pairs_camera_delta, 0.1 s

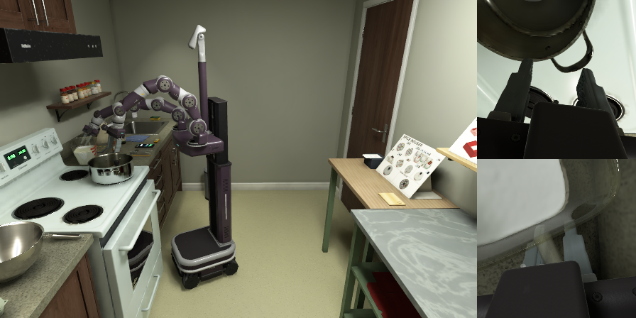R -1083 -110 2079, -44 89 -11, -86 -45 -24, 18. L -697 -61 1654, -27 91 31, 81 39 -45, 50. Base. Camera 808, 0 -94 -35

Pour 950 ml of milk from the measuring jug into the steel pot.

R: position x=+1 y=-4 z=-2 rotation rx=-1.5 ry=+0.2 rz=-0.4 grip=-18 | L: position x=+0 y=+0 z=+0 | base forward=+0 left=+0 turn_left=+0.0
